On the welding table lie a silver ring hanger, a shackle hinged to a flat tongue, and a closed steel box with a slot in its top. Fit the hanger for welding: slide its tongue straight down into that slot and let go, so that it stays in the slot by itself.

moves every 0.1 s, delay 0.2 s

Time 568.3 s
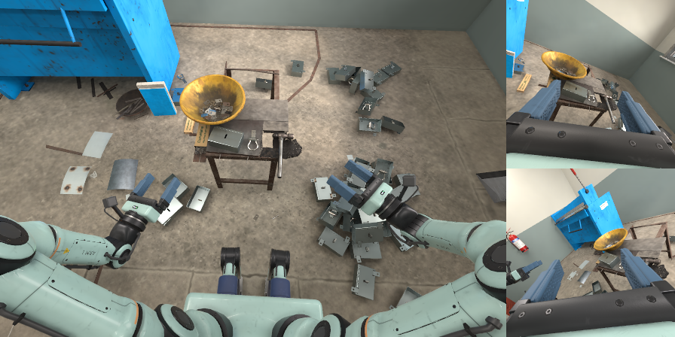C563 R560642319432507573570532563094e581571247 L432657321533513594591471472094e412576255

hold
R500502500 L500502500
R500508500e500507501 L500508500e502507502
R500516500e499516501 L500516500e503515503
R500526500e499525502 L500525500e504524505
R500533500e500531504 L500533500e502531508
R500536501e501533506 L500536501e501534509
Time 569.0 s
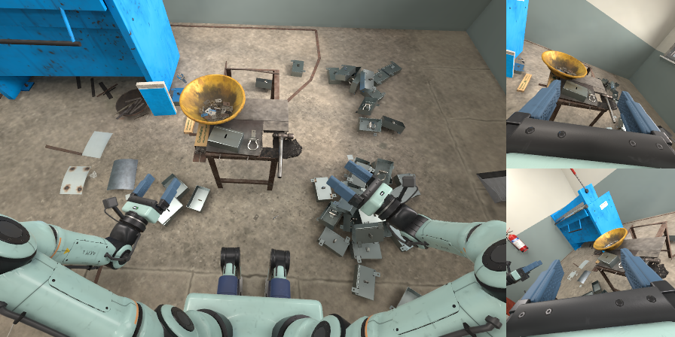C563 R560643319432507573570532563094e582572248 L432659321533513593591471472094e412577256

R500534501e500532505 L500535501e502533508
R500531501e498530503 L500531501e504530506
R500528500e497529501 L500529500e505528504
R500529500e497529501 L500529501e506528505
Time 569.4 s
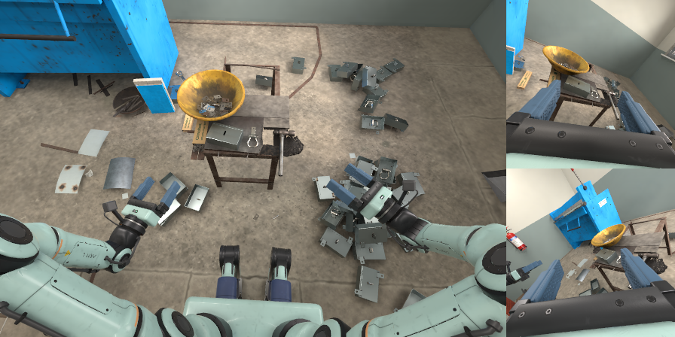C563 R560645320432507573571532563094e582574250 L432661322533513593591471472094e413579259

R500529500e497529502 L500530502e506529506
R500528500e497528502 L500530503e505529506
R500527500e498527502 L500530504499500500500e504529506
R500526500e498526502 L500528504e503526505
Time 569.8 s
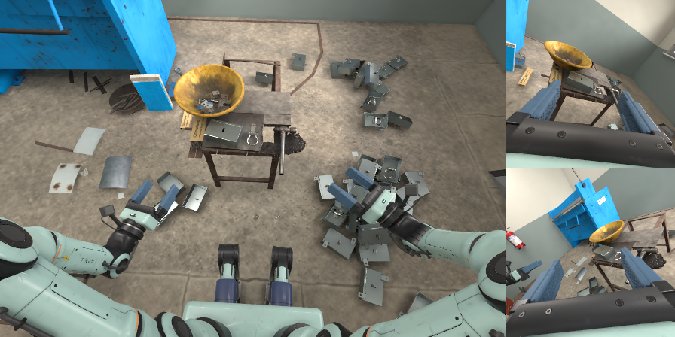C563 R559644315432507573570532563094e580572245 L431660317533513594592471472094e414577255

R500523500e498523501 L500523504e504522502
R500517499e498518500 L500515503e504515499
Le503508498
R500504499
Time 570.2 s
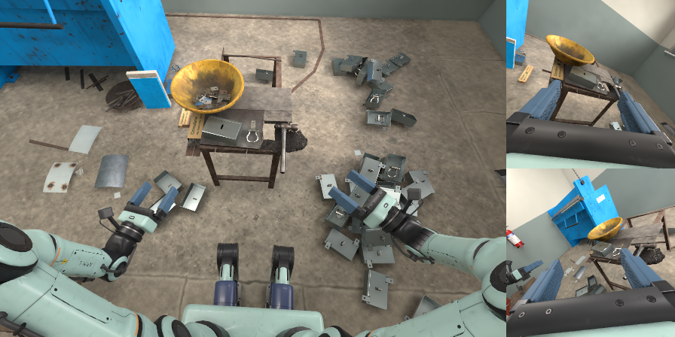C563 R561644313432507573570532563094e581572244 L432660316533514593592471472094e416578255

hold
hold
hold
hold
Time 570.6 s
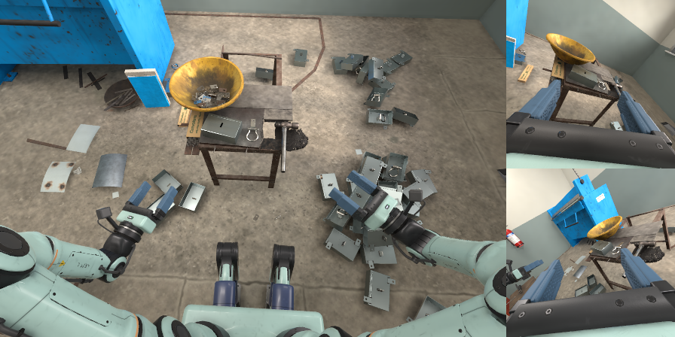C563 R557642313432507573570532563094e577571245 L428658317533514593592471472094e413575255

L506502505497504501480
L513504512494508502500
L523507520490512504500
L529510527486515507500
L534512531484516509500
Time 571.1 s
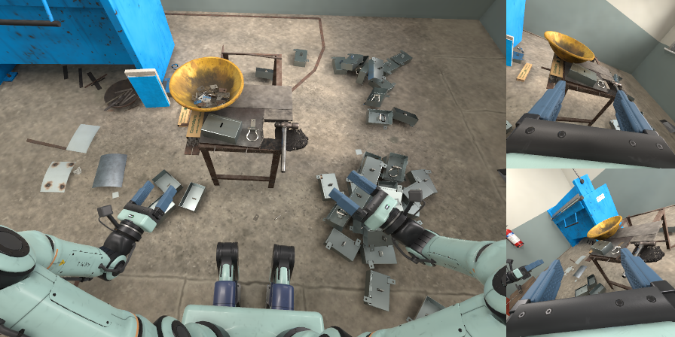C563 R557642313432507573570532563094e577571245 L431659319537518591591471469074e415574255

L536513534482516511500
L539513538482514513500
L541514541481512515500
L543515545482508517500
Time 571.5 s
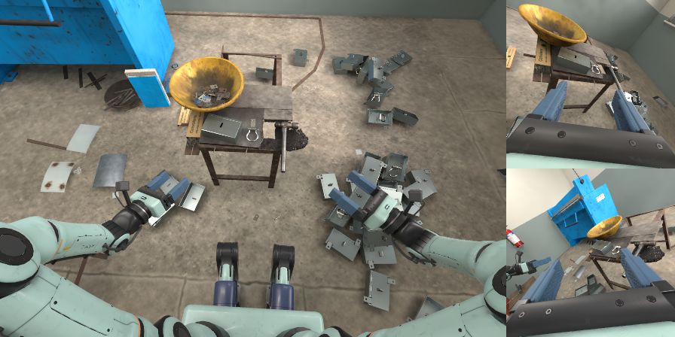C563 R557642313432507573570532563094e577571245 L439662327548533581587472460074e418572255

L545517548483505518500
L546517552485501518500
L545516553488498517500
L541515550491495515500
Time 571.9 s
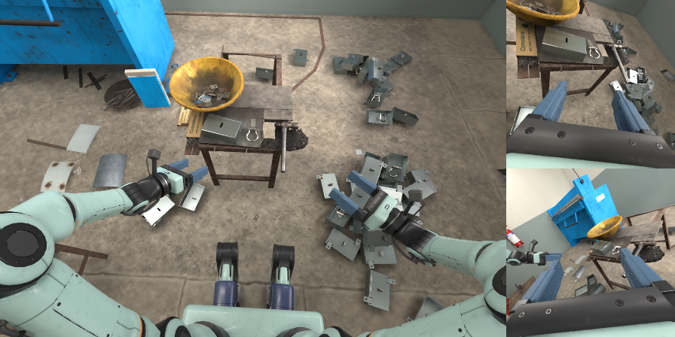C563 R557642313432507573570532563094e577571245 L453667341549556567586478455074e421573259

L537514545494494513500e530517537
L534514540496492511500e544512535
L531513537497492509500e557510530
L529511536499491508500
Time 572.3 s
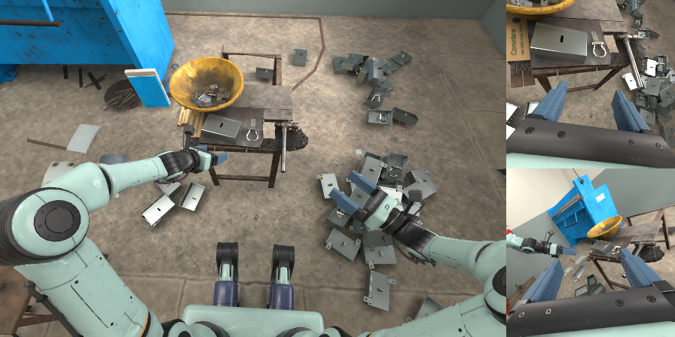C563 R557642313432507573570532563094e577571245 L467673358535572560591489460074e429580273

L528510536500491507500
L530512540502489507500
L535515547503487506500
L541518552505484505500
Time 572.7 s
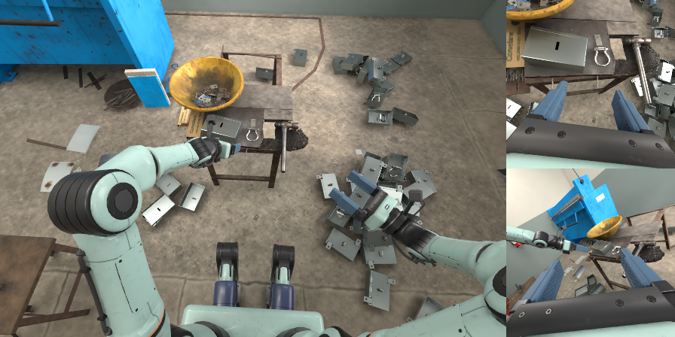C563 R557642313432507573570532563094e577571245 L476676368525575561594495468074e443582279

L544520556506483503500
L542521551507484500500
L537520544507487498500
L526516530506491498500
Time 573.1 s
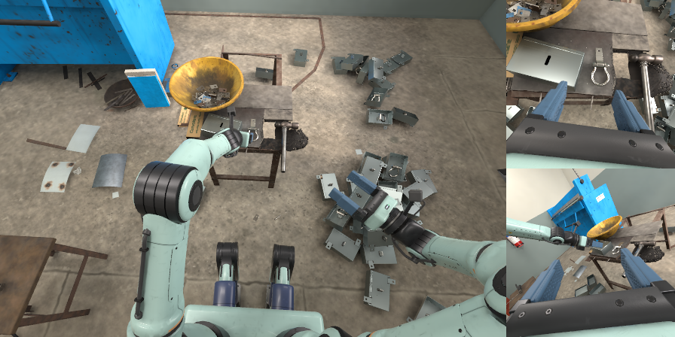C563 R557642313432507573570532563094e577571245 L489682385509573567599501485074e471596288

L515510517
hold
hold
hold
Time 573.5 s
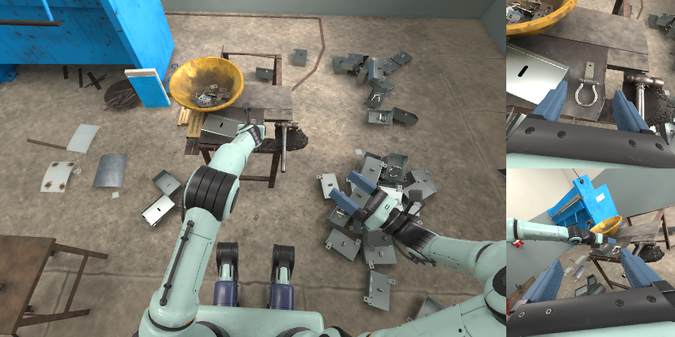C563 R557642313432507573570532563094e577571245 L497687394504570571600500494074e478605291

hold
hold
hold
L499505503502495500500
L499510506504490501500
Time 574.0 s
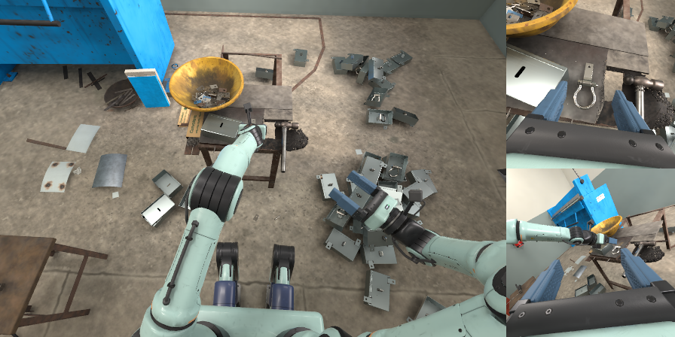C563 R557642313432507573570532563094e577571245 L497687394504569572600500495074e479606291

L499515509507485502500
L498516510509481502500
L498517509511479502500
L498516507512478503500
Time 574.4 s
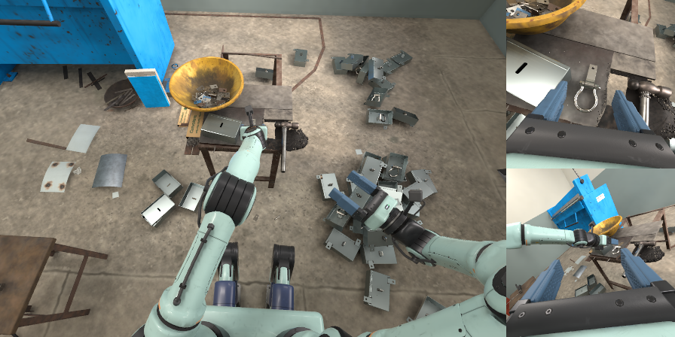C563 R557642313432507573570532563094e577571245 L497690396495566575600501505074e486610290

L498517505512478503500
L498517504512479503500
L498517502511481502500
L497516500509483502500
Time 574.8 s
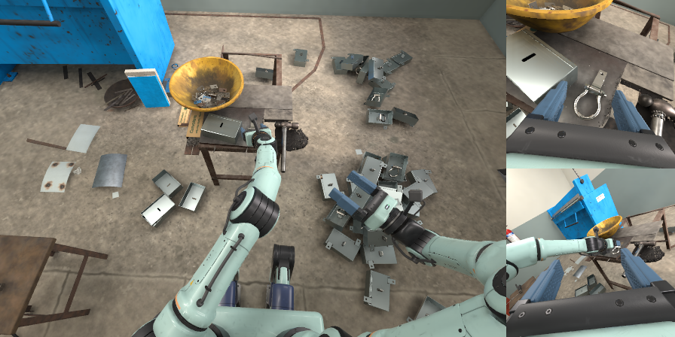C563 R557642313432507573570532563094e577571245 L496696399473555579595502531074e499629287

L497515499507487502500
L499514499504492501500e492526503
L499511499e493515504
hold
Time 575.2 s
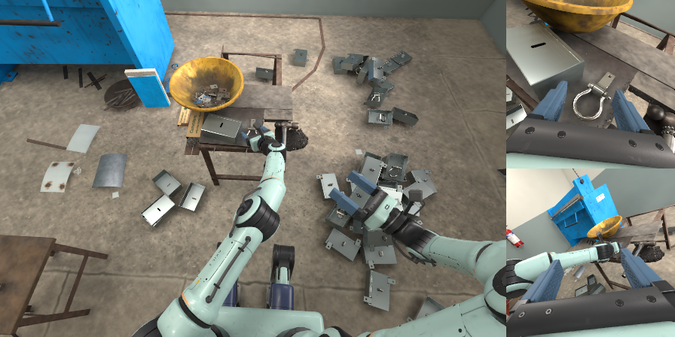C563 R557642313432507573570532563094e577571245 L495700399461548578589500545074e499640287

hold
hold
L500500500
hold
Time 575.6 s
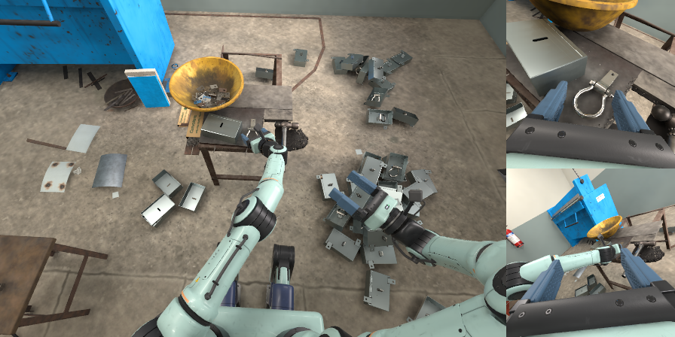C563 R557642313432507573570532563094e577571245 L495703399459548578588500547074e498643288

L500500500
L501504500
L501507500
L500508500501500501500
L500506501
hold
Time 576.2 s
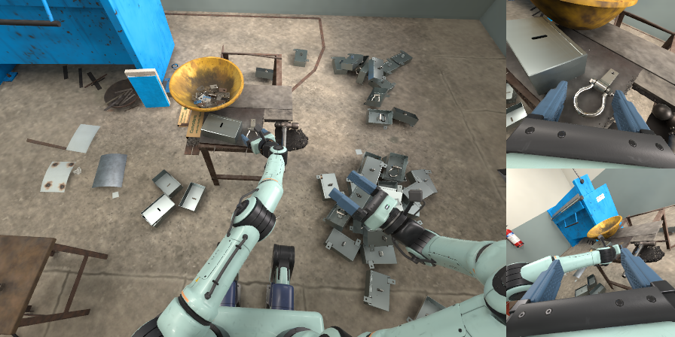C563 R557642313432507573570532563094e577571245 L495704399459548578588500547074e497645288

L500502500500500500500
hold
L500501500500500500460
L500501500500500500460
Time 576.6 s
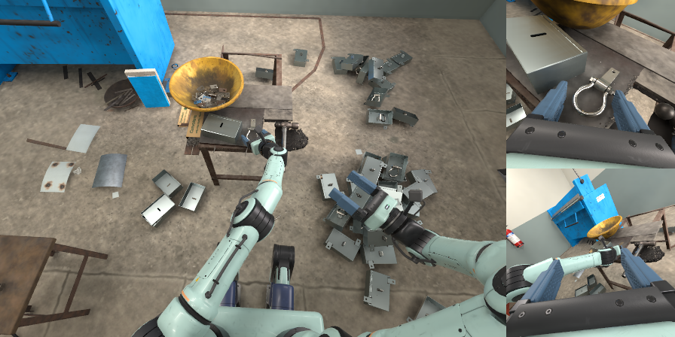C563 R557642313432507573570532563094e577571245 L495705399459547578588500547074e497646288

L500501500500500500460
L500501500500500500490
L500501500499500500490
L500501500499500500490
hold
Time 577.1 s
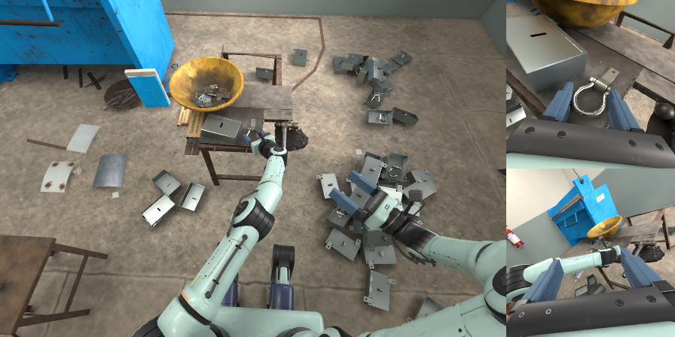C563 R557642313432507573570532563094e577571245 L495705399459546578588500547056e497646288

hold
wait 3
L500495500
L500488500499501501500
L499477500497504504500
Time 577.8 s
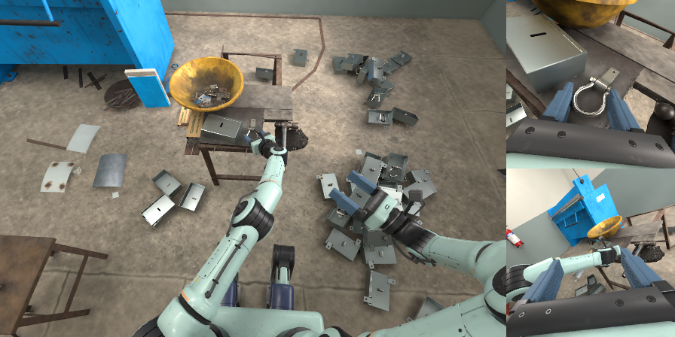C563 R557642313432507573570532563094e577571245 L495705399459547578588500547056e497646289

L499466500495508508500
L497460500492511513500
L497457500490514516500
L496458500488515517500
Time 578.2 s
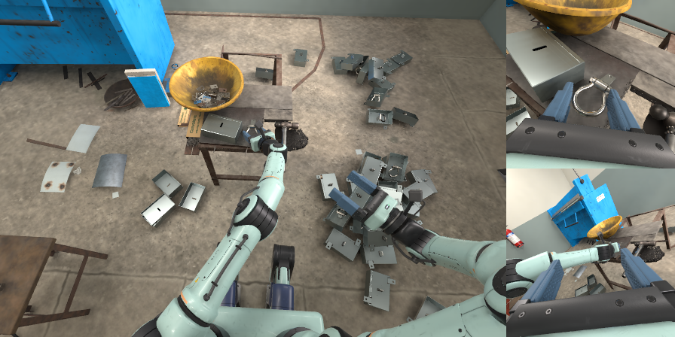C563 R557642313432507573570532563094e577571245 L495698399460548578590506542056e498640288

L495460500488516517500
L493463499488515517500
L492467499488516518500
L490470499488515518500
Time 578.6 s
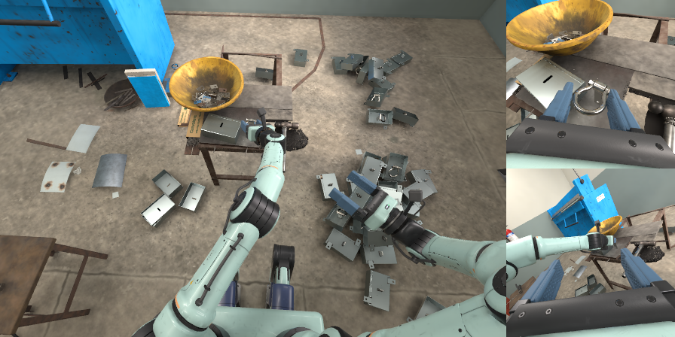C563 R557642313432507573570532563094e577571245 L493685399464551578593527525056e498625287

L488473500488516518500e484470500
L486476500488516518500e481472501
L485479500487516517500e481476502
L484482500487516518500e477478503
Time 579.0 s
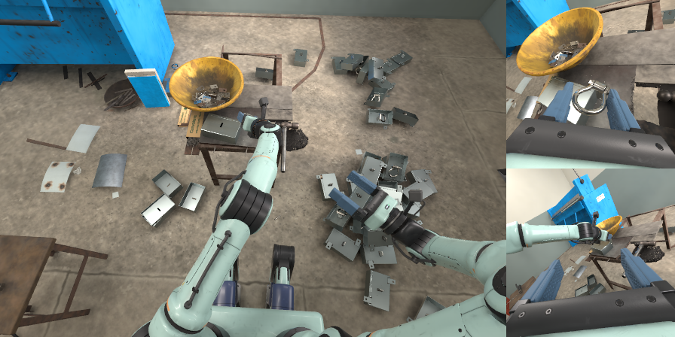C563 R557642313432507573570532563094e577571245 L490676398467554577588547505056e494614287

L483484500488516517500e478480503
L482486500488516518500
L480488501488515518500
L479490501488515518500
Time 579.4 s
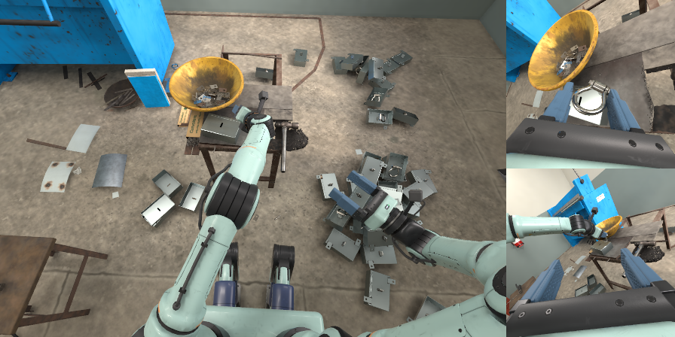C563 R557642313432507573570532563094e577571245 L485670398470559575575563481056e485605288

L479492502488516518500
L479493502488516518500
L479496502488516518500
L479497503488516517500
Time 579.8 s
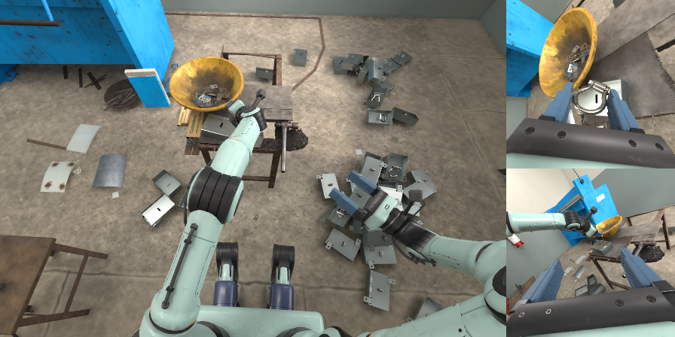C563 R557642313432507573570532563094e577571245 L479667399470562572559572463056e480603289

L479498503488516517500
L480500504487516518500
L482501504487516518500
L484502505488516518500
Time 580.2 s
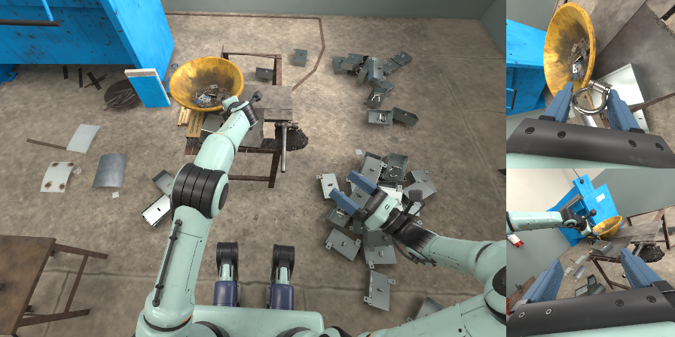C563 R557642313432507573570532563094e577571245 L472667400470566568534574443056e471602291

L485503505488516518500
L487504505488516518500
L489504506488516518500
L491505506488516518500
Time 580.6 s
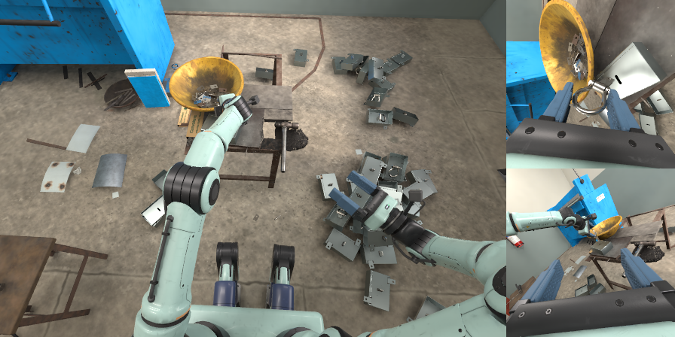C563 R557642313432507573570532563094e577571245 L467667401468569565512571431056e468604293

L494506506488515517500
L496507505489514516500
L498506505490512514500
L500505504493510511500
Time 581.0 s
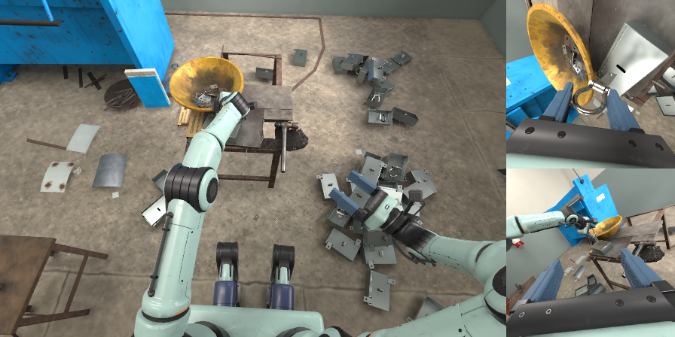C563 R557642313432507573570532563094e577571245 L465669403465571561484559421056e466612297

L501505503495507508500
L500503502497504505500
hold
L500500501
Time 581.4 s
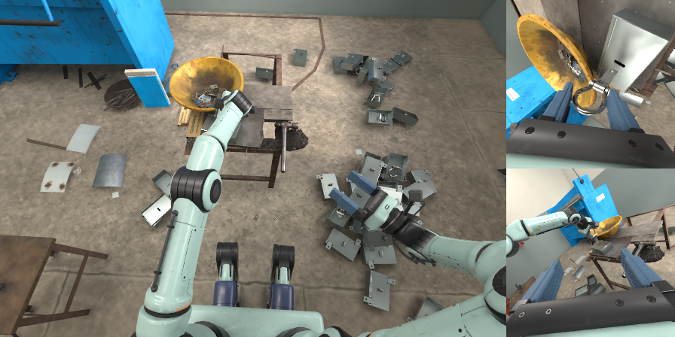C563 R557642313432507573570532563094e577571245 L465671404464572559472552419056e467616298

hold
hold
hold
L502501499498505498500
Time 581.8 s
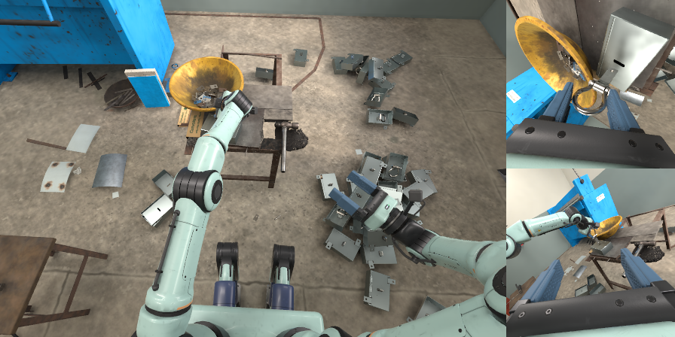C563 R557642313432507573570532563094e577571245 L465671404463572559470551419056e467618298

L504501498495510496500
L505501498494513495500
L506501498494513495500
L505501498496509496500
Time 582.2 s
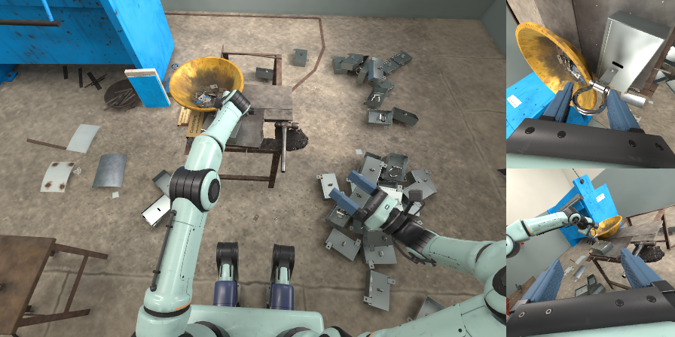C563 R557642313432507573570532563094e577571245 L465672404468574559467549419056e466617298

hold
hold
hold
hold
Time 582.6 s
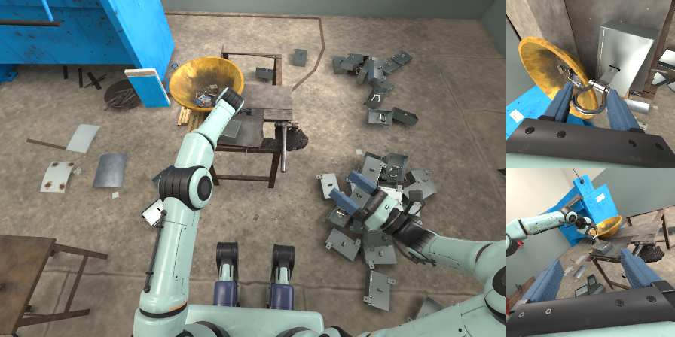C563 R557642313432507573570532563094e577571245 L467672404477578558461547421056e462614298

L499500501
L498502501
L498503501
L498504501
L498504501
L499504500
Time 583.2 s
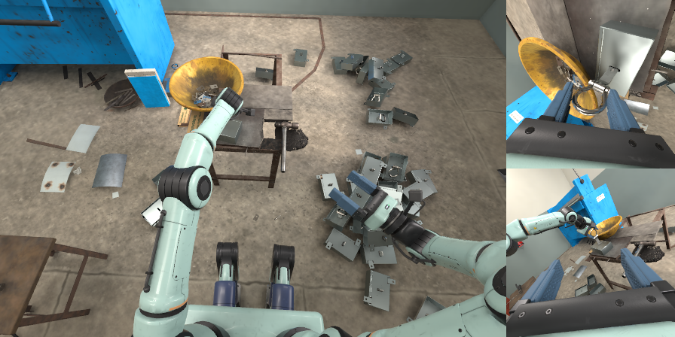C563 R557642313432507573570532563094e577571245 L466672404477578558461547421056e461614298

L499505500
L500506500
L500505500
hold
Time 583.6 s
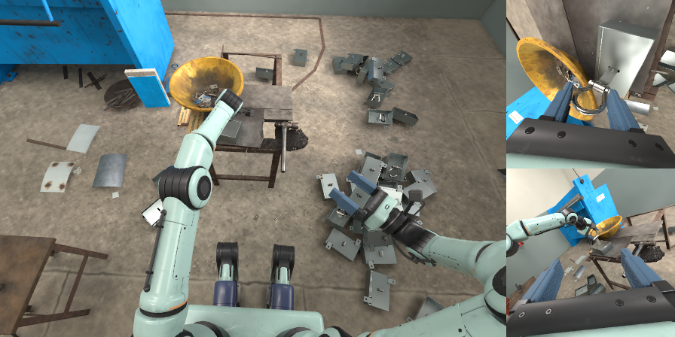C563 R557642313432507573570532563094e577571245 L466674404477578558461547421056e461615298

hold
hold
L501505499501501504500
L502511499502501509500
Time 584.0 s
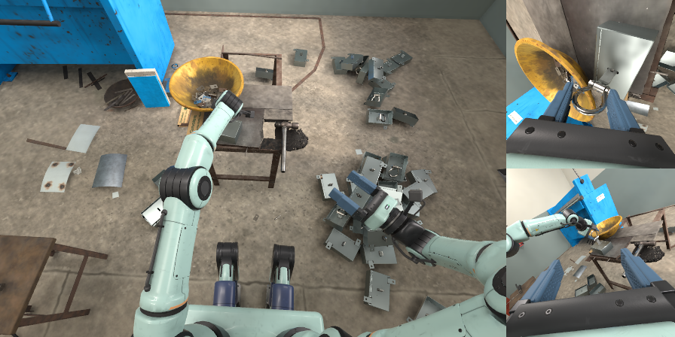C563 R557642313432507573570532563094e577571245 L466675404477578558461547421056e461616298

L504518498504501514500
L505521498505501517500e528510499
L505521498505501517500
L504519499505500515500
